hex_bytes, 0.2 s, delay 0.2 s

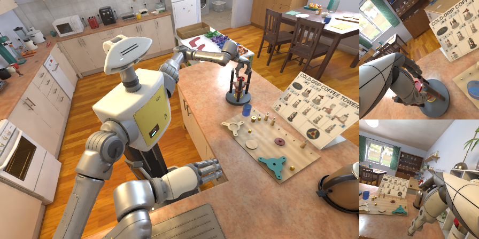R -1 511 259, 44 77 46, 85 -52 5, 104, tips 9 -10 133, 25 112 135, 7 113 135, -11 113 131. L 351 651 1027, 2 100 -1, -91 1 -40, 55, tips 13 -16 134, 26 -87 136, 7 -86 135, -11 -44 69. Base. Camera 927, -9 71 70, 99 13 0

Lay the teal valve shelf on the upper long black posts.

8008008008008008000008008008008008008008008008008008008009E987D87D7FE8009502887F28588007FD7A78008007AC7FF800800800800800800
